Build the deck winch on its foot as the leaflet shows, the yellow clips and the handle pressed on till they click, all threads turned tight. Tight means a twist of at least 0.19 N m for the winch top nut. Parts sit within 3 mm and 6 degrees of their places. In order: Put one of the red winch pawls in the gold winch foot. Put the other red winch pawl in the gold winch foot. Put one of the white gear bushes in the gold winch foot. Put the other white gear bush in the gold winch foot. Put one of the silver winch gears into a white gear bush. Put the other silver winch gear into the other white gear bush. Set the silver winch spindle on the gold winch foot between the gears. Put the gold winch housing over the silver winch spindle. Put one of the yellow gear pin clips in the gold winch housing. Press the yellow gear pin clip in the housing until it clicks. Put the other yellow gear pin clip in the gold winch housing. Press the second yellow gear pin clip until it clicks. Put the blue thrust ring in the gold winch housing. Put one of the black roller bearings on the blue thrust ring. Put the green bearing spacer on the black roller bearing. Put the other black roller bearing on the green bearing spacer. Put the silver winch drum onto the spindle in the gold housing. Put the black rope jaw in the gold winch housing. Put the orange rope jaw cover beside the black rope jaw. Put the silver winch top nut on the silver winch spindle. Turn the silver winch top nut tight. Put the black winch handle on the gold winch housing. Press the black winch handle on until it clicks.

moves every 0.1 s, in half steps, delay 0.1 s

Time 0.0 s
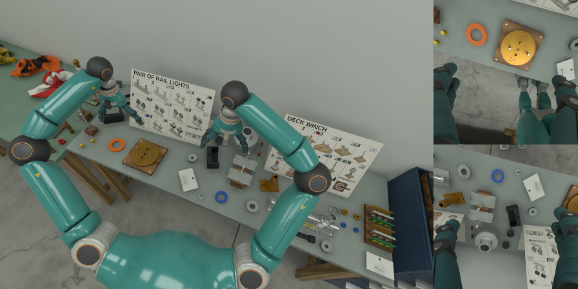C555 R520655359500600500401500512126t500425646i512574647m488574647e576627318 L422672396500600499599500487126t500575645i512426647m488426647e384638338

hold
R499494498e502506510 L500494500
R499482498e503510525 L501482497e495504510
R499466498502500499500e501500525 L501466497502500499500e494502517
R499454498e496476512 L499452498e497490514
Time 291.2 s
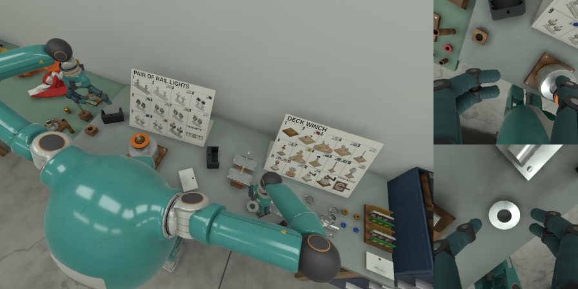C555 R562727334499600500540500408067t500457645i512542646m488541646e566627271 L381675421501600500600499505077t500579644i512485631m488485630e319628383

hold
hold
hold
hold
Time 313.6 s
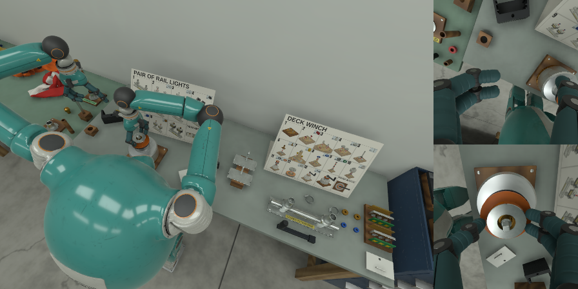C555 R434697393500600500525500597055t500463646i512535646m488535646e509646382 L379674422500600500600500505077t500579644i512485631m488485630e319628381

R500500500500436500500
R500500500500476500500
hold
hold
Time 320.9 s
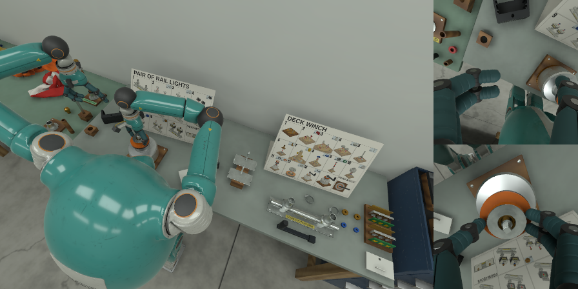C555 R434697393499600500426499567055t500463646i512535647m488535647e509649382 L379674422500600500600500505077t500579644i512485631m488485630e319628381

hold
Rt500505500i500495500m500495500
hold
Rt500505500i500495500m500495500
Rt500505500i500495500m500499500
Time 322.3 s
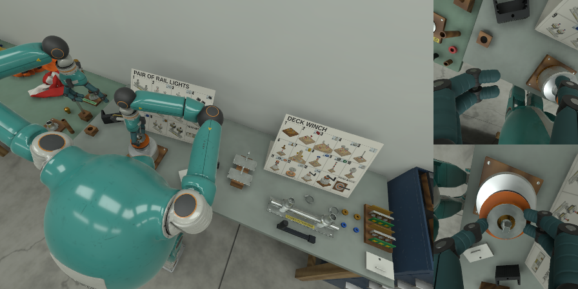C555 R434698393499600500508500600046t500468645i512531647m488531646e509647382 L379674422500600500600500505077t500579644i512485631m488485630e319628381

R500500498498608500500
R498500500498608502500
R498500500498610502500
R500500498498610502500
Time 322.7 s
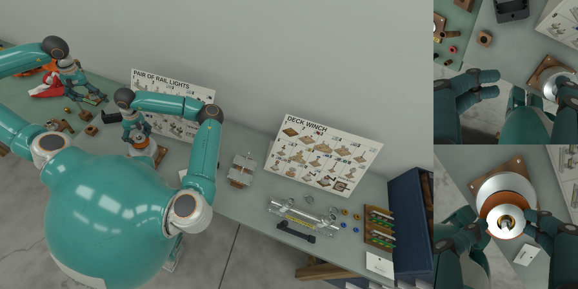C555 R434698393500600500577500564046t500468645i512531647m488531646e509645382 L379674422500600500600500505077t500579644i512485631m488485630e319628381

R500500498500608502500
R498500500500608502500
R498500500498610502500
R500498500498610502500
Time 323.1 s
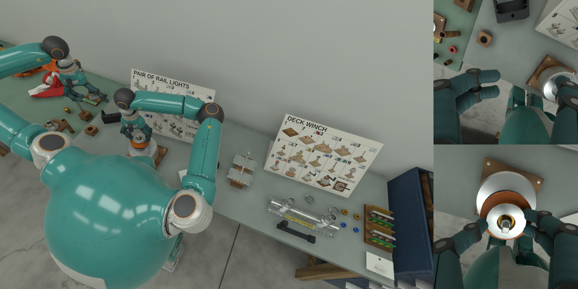C555 R434698393499600500599501489046t500468645i512531647m488530646e509643382 L379674422500600500600500505077t500579644i512485631m488485630e319628381

R500498500498608502500
R500500500500608500500
R500500500500608500500
R500498500498608502500
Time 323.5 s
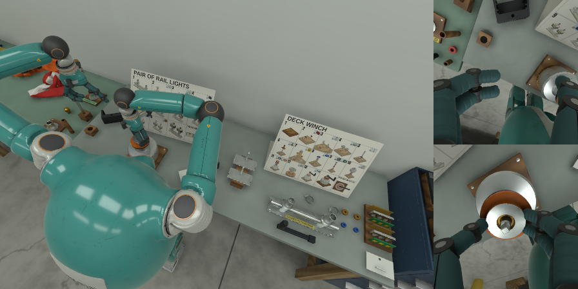C555 R434698393500600500561500421046t500467645i512530647m488530646e509641381 L379674422500600500600500505077t500579644i512485631m488485630e319628381

R500498500498610502500
R500500500500610502500
R500500500500608500500
R500498500500584500500
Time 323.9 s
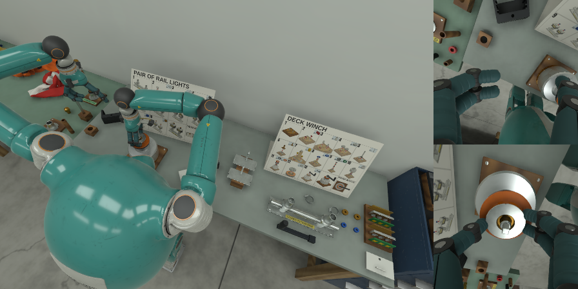C555 R434698393499600500486500401046t500467645i512530647m488530646e509638381 L379674422500600500600500505077t500579644i512485631m488485630e319628381

R500498500500542500500
R500498498500512500500
hold
hold
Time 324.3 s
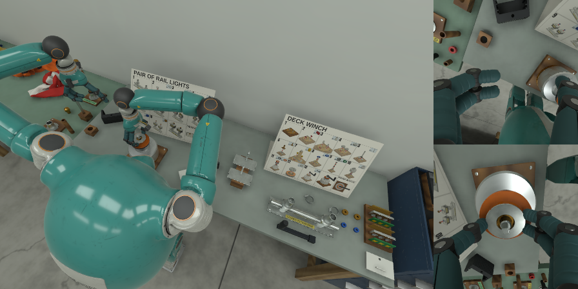C555 R434698393500600500458500409046t500467645i512530647m488530646e508636381 L379674422500600500600500505077t500579644i512485631m488485630e319628381

Rt500512498i500493498m500494499
R500500500500506500500t500518496i500489497m500490498
R500498500500530502500t500519495i500488497m500489497
R500498498500550502500i500487497
R500498498500538500500m500489497
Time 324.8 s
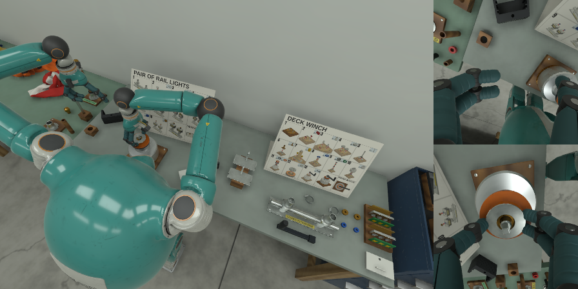C555 R434698393500600500450500413044t500468645i512530646m488529646e509636381 L379674422500600500600500505077t500579644i512485631m488485630e319628381

R498498498500516500500
hold
hold
R500498498500514500500
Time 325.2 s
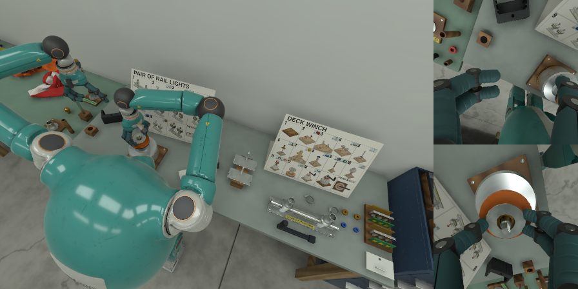C555 R434698393500600500436500423044t500468645i512530646m488529646e509635380 L379674422500600500600500505077t500579644i512485631m488485630e319628381

R500498498500526500500
R500498498500520500500
hold
hold
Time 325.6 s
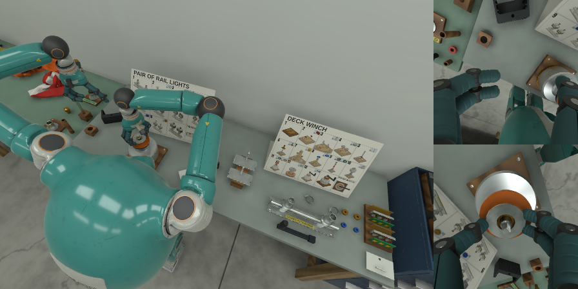C555 R434698393500600500428500431044t500468645i512530646m488529646e508635380 L379674422500600500600500505077t500579644i512485631m488485630e319628381

R500498498498510500500
R500498498498518500500
R498498498500514500500
hold
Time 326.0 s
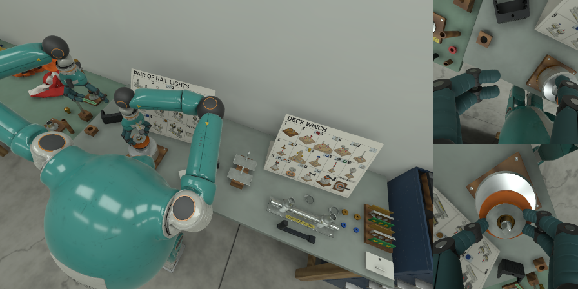C555 R434698393500600500424500435044t500468645i512530646m488529646e508634380 L379674422500600500600500505077t500579644i512485631m488485630e319628381

hold
R500498498500512500500
R500498498500518500500
R500498498500514500500
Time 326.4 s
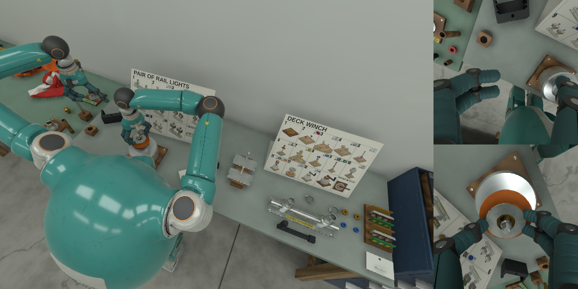C555 R434698393500600500421500439044t500468645i512530646m488529646e508634380 L379674422500600500600500505077t500579644i512485631m488485630e319628381

hold
hold
R498498498500510500500
R498498498500518502500
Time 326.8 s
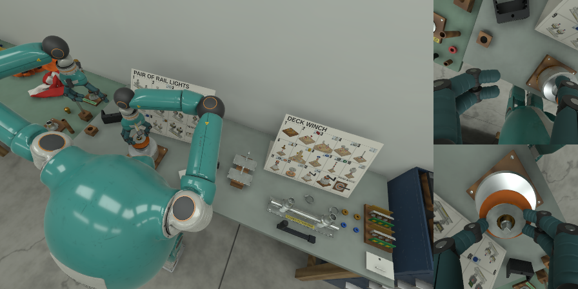C555 R434698393500600500418500443044t500468645i512530646m488529646e508634380 L379674422500600500600500505077t500579644i512485631m488485630e319628381

R500498498500514502500
R500498498498508500500
hold
hold
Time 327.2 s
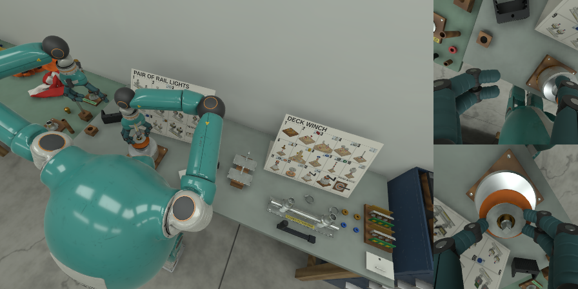C555 R434698394499600500414500449044t500468645i512530646m488529646e508634380 L379674422500600500600500505077t500579644i512485631m488485630e319628381

R500498498500510500500
R500498498500518500500e500504502
R500498498500516500500
hold
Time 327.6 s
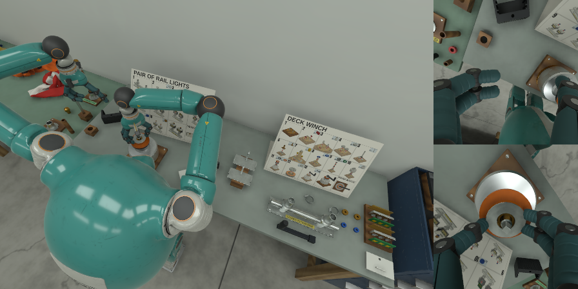C555 R434698394500600500411500454044t500468645i512530646m488528646e508634380 L379674422500600500600500505077t500579644i512485631m488485630e319628381

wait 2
Rt500514497i500489498m500493499
Rt500505499i500496499m500498499
Rt500499500i500501500m500501500
Rt500498500i500502500m500502500
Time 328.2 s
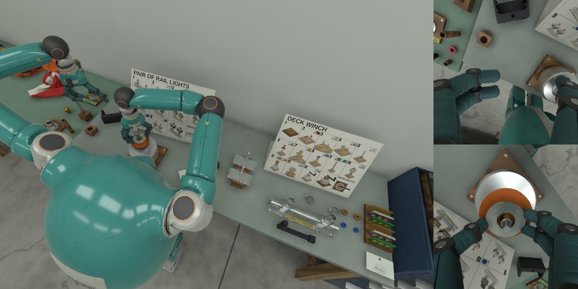C555 R434698394499600500410500456045t500467646i512531647m488529646e508634380 L379674422500600500600500505077t500579644i512485631m488485630e319628381

Rt500497500i500503500m500503500
Rt500497500i500504500m500504500
Rt500494500i500507500m500508501
hold
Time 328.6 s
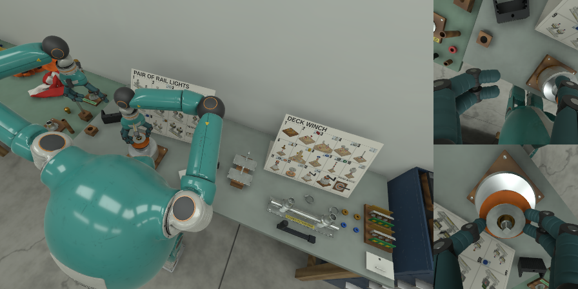C555 R434698393500600500410500457052t500464646i512534647m488532646e508634380 L379674422500600500600500505077t500579644i512485631m488485630e319628381

Rt500497500i500504500
hold
R500496500
R506474499m500501500
R517450495500498500500
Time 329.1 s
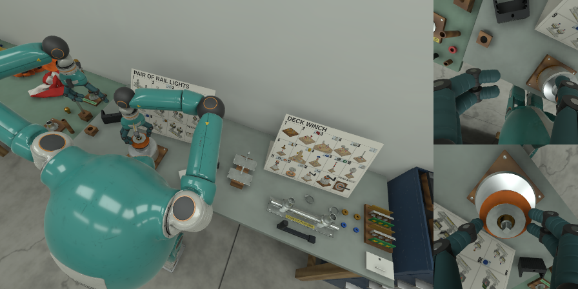C555 R434697393500600500410500457061t500460646i512539647m488538647e508634380 L379674422500600500600500505077t500579644i512485631m488485630e319628381

R543438490500492500500
R570442483500488500500
R590458478500488500500
R600476476500488500500
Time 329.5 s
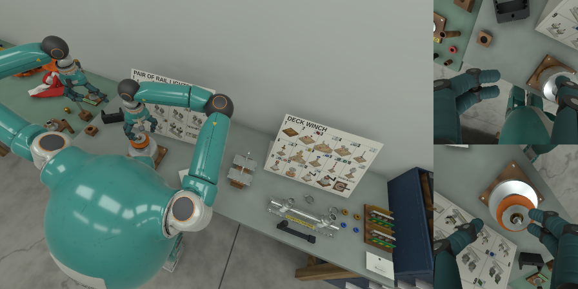C555 R443686391499600500412500453062t500460646i512539647m488538647e517628377 L379674422500600500600500505077t500579644i512485631m488485630e319628381

R604490475500488500500
R606496475500488498500
R605502473498488498500
R604504468498488500500
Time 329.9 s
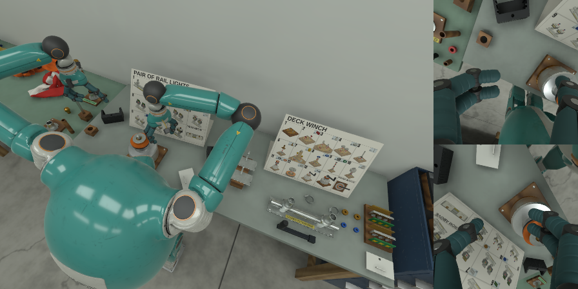C555 R465682386499600501416500445062t500460646i512539647m488538647e538628367 L379674422500600500600500505077t500579644i512485631m488485630e319628381

R602506464498488500500
R603506462500488498500
R599506459500488498500
R598506455500488498500
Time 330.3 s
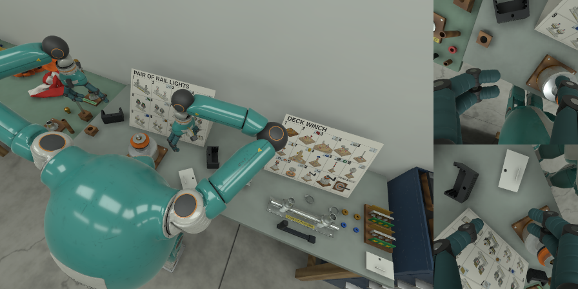C555 R487683379499600500422499438062t500460646i512539647m488538647e557632351 L379674422500600500600500505077t500579644i512485631m488485630e319628381

R597508451498488498500
R595508449498488498500
R593508446498488498500
R594508442500488498500
